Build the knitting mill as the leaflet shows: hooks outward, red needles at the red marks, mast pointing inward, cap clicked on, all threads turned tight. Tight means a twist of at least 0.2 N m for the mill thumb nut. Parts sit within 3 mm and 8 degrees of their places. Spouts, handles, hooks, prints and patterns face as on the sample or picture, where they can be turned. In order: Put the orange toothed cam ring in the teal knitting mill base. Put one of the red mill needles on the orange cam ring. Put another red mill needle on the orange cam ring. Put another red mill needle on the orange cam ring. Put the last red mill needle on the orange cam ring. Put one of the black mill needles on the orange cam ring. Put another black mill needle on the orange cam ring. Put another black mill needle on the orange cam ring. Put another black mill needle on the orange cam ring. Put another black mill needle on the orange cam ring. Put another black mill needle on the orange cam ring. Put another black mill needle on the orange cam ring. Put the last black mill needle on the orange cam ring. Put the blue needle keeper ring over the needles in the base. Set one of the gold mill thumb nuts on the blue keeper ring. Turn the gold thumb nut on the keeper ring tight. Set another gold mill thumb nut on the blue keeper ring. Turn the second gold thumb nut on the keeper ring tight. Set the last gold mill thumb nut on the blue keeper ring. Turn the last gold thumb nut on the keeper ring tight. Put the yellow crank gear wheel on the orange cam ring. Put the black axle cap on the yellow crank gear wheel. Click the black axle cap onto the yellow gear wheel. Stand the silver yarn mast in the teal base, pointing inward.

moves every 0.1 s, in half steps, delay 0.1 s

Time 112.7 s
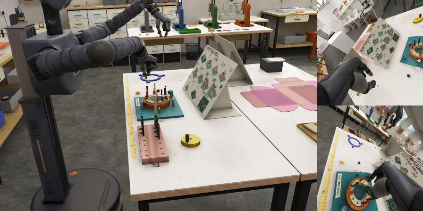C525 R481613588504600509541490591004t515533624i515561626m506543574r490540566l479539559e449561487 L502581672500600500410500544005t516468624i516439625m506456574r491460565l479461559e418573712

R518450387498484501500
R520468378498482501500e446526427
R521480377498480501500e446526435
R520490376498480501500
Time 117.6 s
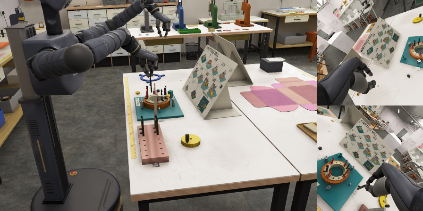C525 R488604559508600502595492530000t515537624i517551625m506544565r490542557l479541552e438558472 L502581672500600500410500544005t516468624i516439625m506456574r491460565l479461559e418573711

R525508631502566499500e577468691
R523520628500564500500e555488693
R522538624500560500500e535512689
R519556607502552499500e525552662
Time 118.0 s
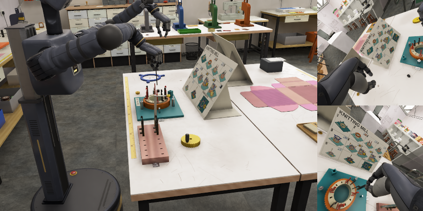C525 R494606587508600498598492481000t515537624i517551625m506544565r490542557l479541552e455552512 L502581672500600500410500544005t516468624i516439625m506456574r491460565l479461559e418572712

R511574569502534499500e522588602
R505578530500516500500e517586549
R503560508502506499500
R500536500
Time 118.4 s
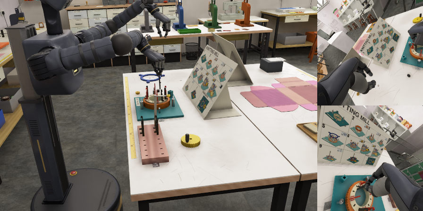C525 R497620603507600496589492455000t515537624i517551625m506544565r490542557l479541552e460566536 L502581673500600500410500544005t516468624i516439625m506456574r491460565l479461559e418573712

R497516499
hold
R500500500
hold
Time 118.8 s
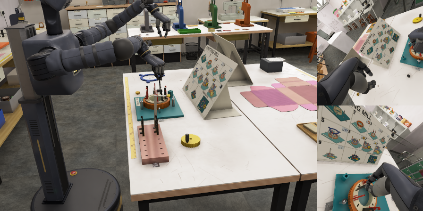C525 R496625603508600496589491454000t515537624i517551626m506544565r490542557l479541552e460570537 L502581672500600500410500544005t516468624i516439625m506456574r491460565l479461559e418573711

hold
hold
R500504500499500503500
R499510498500500504500
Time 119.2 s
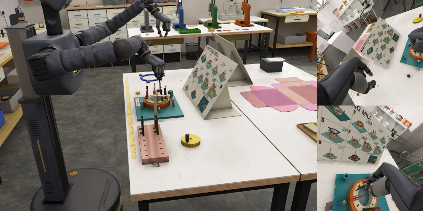C525 R497625603508600497589491455000t515537624i517551626m506544565r490542557l479541552e460569536 L502581672500600500410500544005t516468624i516439625m506456574r491460565l479461559e418573711

R499512498
R499512498e503520498
hold
hold
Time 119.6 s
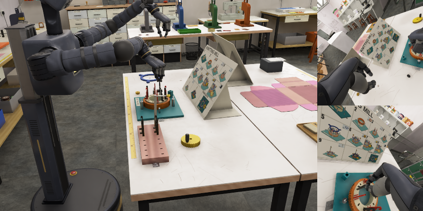C525 R496627603506600497589493455000t515537624i517551626m506544565r490542557l479541552e461572536 L502581672500600500410500544005t516468624i516439625m506456574r491460565l479461559e418572712

hold
hold
R500512500
R500524500
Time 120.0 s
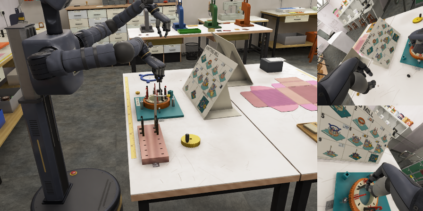C525 R496628603506600497589493455000t515537624i517551626m506544565r490542557l479541552e461573536 L502581672500600500410500544005t516468624i516439625m506456574r491460565l479461559e418572712

R500530500e502528503
R500528500e502538496
R500516500e502526499
Re501512497
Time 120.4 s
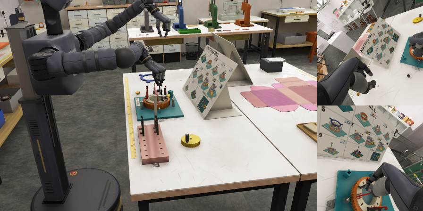C525 R496634603506600497589493455000t515537624i517551626m506544565r490542557l479541552e461578536 L502581672500600500410500544005t516468624i516439625m506456574r491460565l479461559e418573711

R499500498
hold
Rt501507498i501497499
Rt500502500i500499500
Rt500499500i500501500
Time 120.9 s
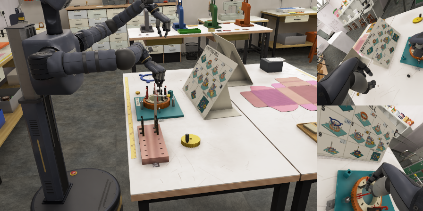C525 R496634603506600497589493455000t515537624i517551626m506544565r490542557l479541552e461580536 L502581672500600500410500544005t516468624i516439625m506456574r491460565l479461559e418572712

Rt500498500i499502501
Rt500497500i499504501
Rt500497500i499505501
Rt500496500i499509500m500499504r500499504l500499503
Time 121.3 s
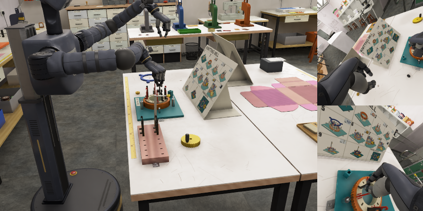C525 R496634603506600497589493455000t515534625i516553626m506544565r490542557l479541552e461580536 L502581672500600500410500544005t516468624i516439625m506456574r491460565l479461559e418572712

Rt500499499i499506499m500500506l500499504
Rt500501500m500500503l500499502
Rm500500502r500500502l500500502
Ri500501500m500500502r500500502
